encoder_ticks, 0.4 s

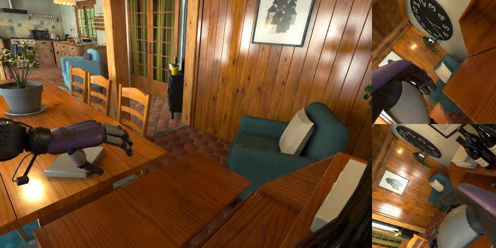R joints 41 -2 -5 122 61 -88 86, 662 9 1303, -22 97 1, 93 22 -28, 168, tips 26 -19 216, 37 182 218, 7 183 219, -22 184 213, -49 181 180. L joints 9 38 -19 123 -25 -77 50, 747 555 853, 40 45 -80, -79 -28 -55, 111, tips 26 -13 218, 37 -150 219, 7 -151 219, -21 -154 213, -48 -157 191. Torso joints 444. Camera 996 -163 1329, 4 92 -39, 100 -2 6
2514,2028,1987,3432,2739,1044,3021,168,26,-19,216,37,182,218,7,183,219,-22,184,213,-49,181,180,2149,2475,1834,3447,1758,1167,2616,111,26,-13,218,37,-150,219,7,-151,219,-21,-154,213,-48,-157,191,444

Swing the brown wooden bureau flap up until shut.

2514,2027,1987,3432,2739,1044,3022,168,26,-18,216,37,182,218,7,183,219,-22,184,213,-49,181,180,2054,2542,1902,3396,1811,1464,2762,115,26,-12,217,37,-152,219,7,-152,219,-21,-153,213,-48,-157,191,443
